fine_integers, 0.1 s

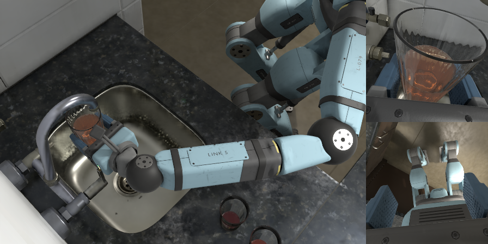R 429 7 437, 0 0 -100, 0 -100 0, 94. L 680 610 205, 72 -68 -17, -68 -73 4, 63. Camera 505 1044 974, -3 -51 -86, -100 3 2
42944,664,43666,-31410,3,-41,9400,68011,60974,20523,19525,-7316,16162,6314

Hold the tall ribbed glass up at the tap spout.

43238,723,43529,-31417,2,13,9400,67804,60370,20461,19035,-7962,15755,5299
